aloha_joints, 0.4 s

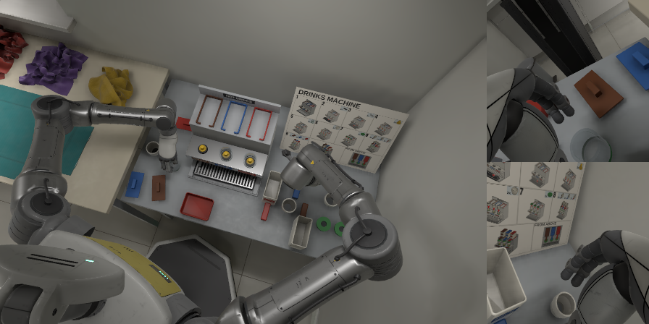R joints 94 50 -114 93 -119 63 -64, 656 -250 203, 0 0 -100, 78 -63 0, 57, tips 13 15 134, 26 87 135, 7 87 135, -11 44 71. L joints 42 59 -63 107 102 -82 -100, 447 273 87, 0 0 -100, 85 52 0, 62, tips 12 -12 134, 26 -90 136, 7 -90 135, -11 -44 71. Torso joints 781. Base. Camera 258 -215 1271, 27 19 -94, 56 -83 0
[0.737, 1.025, -1.104, 1.863, 1.779, -1.430, -1.748, 0.59, 0.012, -0.012, 0.134, 0.026, -0.090, 0.136, 0.007, -0.090, 0.135, -0.011, -0.044, 0.071, 1.641, 0.870, -1.992, 1.631, -2.085, 1.103, -1.113, 0.54, 0.013, 0.015, 0.134, 0.026, 0.087, 0.135, 0.007, 0.087, 0.135, -0.011, 0.044, 0.071, 0.781, 0.000, 0.000, 0.000]

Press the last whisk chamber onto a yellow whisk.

[0.703, 0.963, -1.130, 1.770, 1.726, -1.406, -1.803, 0.60, 0.012, -0.012, 0.134, 0.026, -0.090, 0.136, 0.007, -0.089, 0.135, -0.011, -0.043, 0.071, 1.641, 0.870, -1.992, 1.631, -2.085, 1.103, -1.112, 0.54, 0.013, 0.015, 0.134, 0.026, 0.087, 0.135, 0.007, 0.088, 0.136, -0.011, 0.043, 0.070, 0.781, 0.000, 0.000, 0.000]
